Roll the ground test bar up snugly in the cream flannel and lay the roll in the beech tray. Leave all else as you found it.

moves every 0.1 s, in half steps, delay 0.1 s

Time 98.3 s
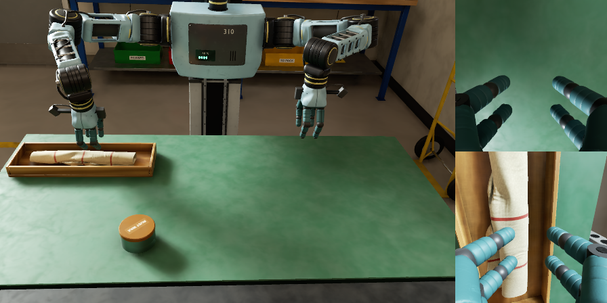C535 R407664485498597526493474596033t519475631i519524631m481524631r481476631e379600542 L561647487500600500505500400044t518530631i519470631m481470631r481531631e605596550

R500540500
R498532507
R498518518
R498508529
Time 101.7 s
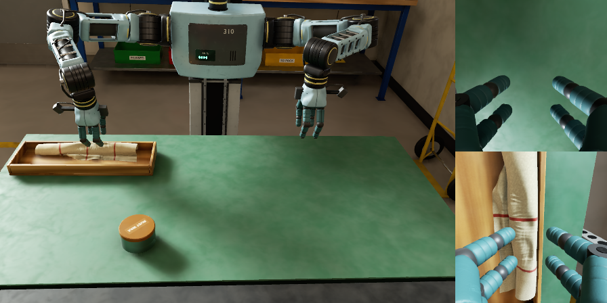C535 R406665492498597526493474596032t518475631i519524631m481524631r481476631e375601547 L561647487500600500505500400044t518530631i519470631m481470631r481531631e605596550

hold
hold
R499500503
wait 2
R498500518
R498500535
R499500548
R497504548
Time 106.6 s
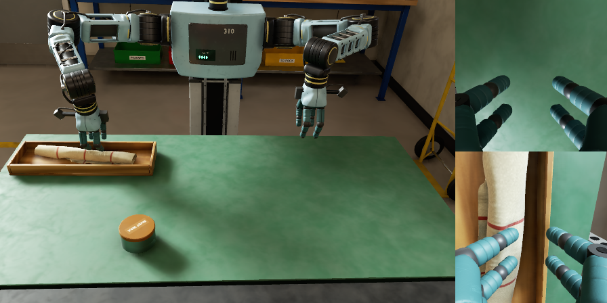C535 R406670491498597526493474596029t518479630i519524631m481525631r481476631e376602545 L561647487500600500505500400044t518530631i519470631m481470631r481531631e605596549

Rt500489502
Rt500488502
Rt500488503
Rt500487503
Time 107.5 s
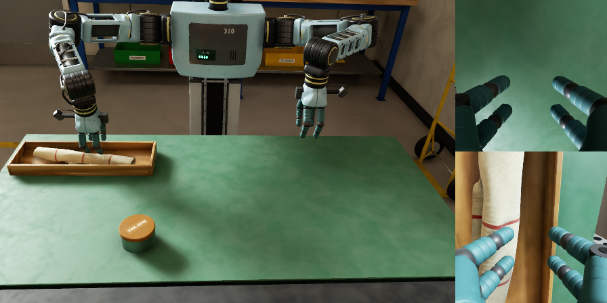C535 R406669489497597525494475597040t519471631i519527631m481528631r481471631e377602544 L561647487500600500505500400044t518530631i519470631m481470631r481531631e605596549

R485480493485510499500t500490500
R479482491477516500500t500496500
R474484488472520500500t500506500
R471484485470522501500t500513500
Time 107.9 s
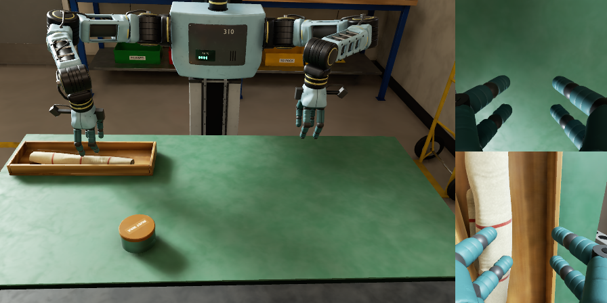C535 R404666487499598519498481598058t519455632i519530631m481530631r481470631e375602547 L561647487500600500505500400044t518530631i519470631m481470631r481531631e605596549

R474488486472520500500t500513499
R479490489478516500500
R486492492485510501500
hold
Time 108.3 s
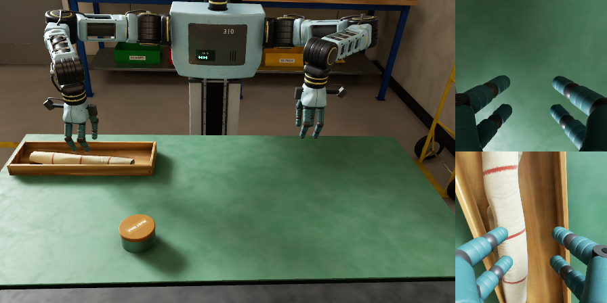C535 R400664484500600503509497600045t519469631i519530631m481530631r481470631e371604554 L561647487500600500505500400044t518530631i519470631m481470631r481531631e605596549

hold
hold
hold
R501504497494498500500
R502510493487494500500
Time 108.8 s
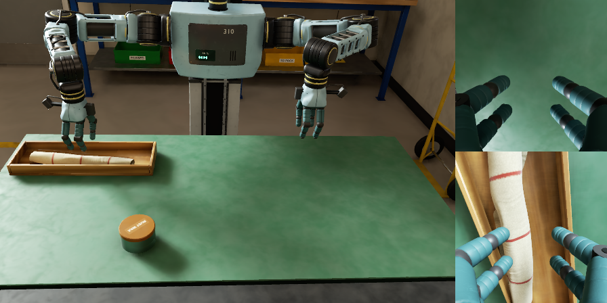C535 R399664484500600500511500599044t519470631i519530631m481530631r481470631e371604555 L561647487500600500505500400044t518530631i519470631m481470631r481531631e605596549

R501516487479492501500
R500522483475490501500
R500526483475490501500
R500532487481492501500
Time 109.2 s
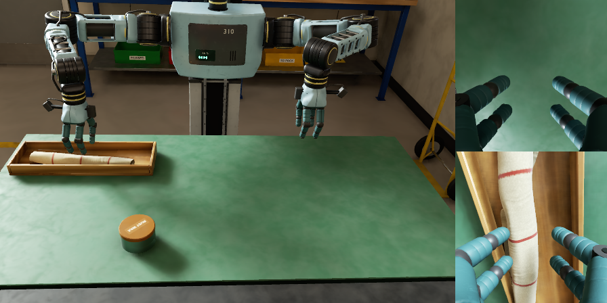C535 R399666481499600491508509599044t519470631i519530631m481530631r481470631e370605557 L561647487500600500505500400044t518530631i519470631m481470631r481531631e605596549

R500534494
R499536498
R500532500
R501528502
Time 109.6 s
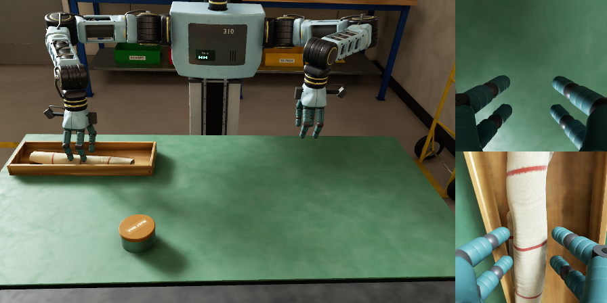C535 R399672479499599483504517598044t519470631i519530631m481530631r481470631e369607558 L561647487500600500505500400044t518530631i519470631m481470631r481531631e605596549

hold
hold
hold
hold
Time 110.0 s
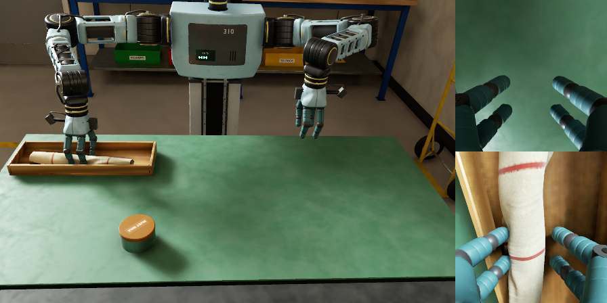C535 R399675479499599483504517598044t519470631i519530631m481530631r481469631e369608558 L561647487500600500505500400044t518530631i519470631m481470631r481531631e605596549

Rt500505500i500495500m500495500r500506499
hold
hold
Rt500505500i500495500m500495500r500505500
Ri500495500m500495500r500505500
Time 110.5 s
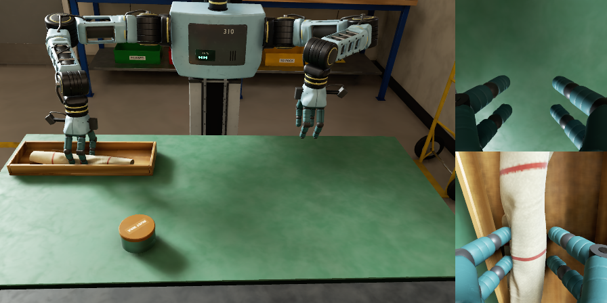C535 R399675479499599483504517598036t519474631i519526631m481526631r481472631e369608558 L561647487500600500505500400044t518530631i519470631m481470631r481531631e605596549

Rt500505500
Rt500505500i500496500m500495500r500505500
Rt500505500i500496500m500495500r500505500
Rt500505500i500496500r500505500
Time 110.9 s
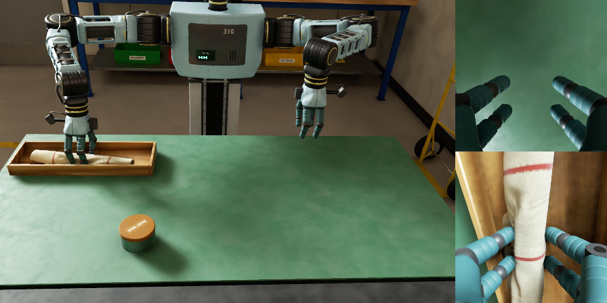C535 R399675479499599483504517598028t519477631i519521631m481521631r481475631e369608558 L561647487500600500505500400044t518530631i519470631m481470631r481531631e605596549

Rt500506500i500495500m500495500r500506500
Rt500501500m500495500
Rt500501499i500494500m500494500r500507499
Ri500498499m500493499r500503499
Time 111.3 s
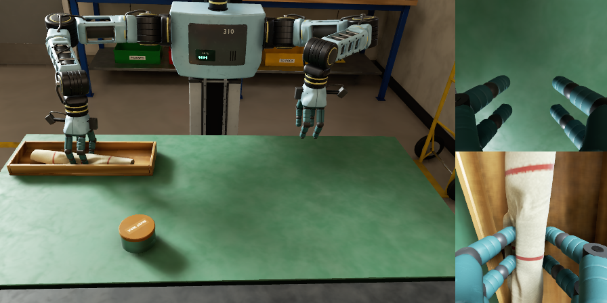C535 R399675479499599483504517598026t519478632i519521632m481519632r481476632e369608558 L561647487500600500505500400044t518530631i519470631m481470631r481531631e605596549

Rm500492499
Rt500506498i500492497m500492497r500510497
Rt500513496i500482493m500482492r500520493
R501500502t500519493i500473489m500473487r500529488
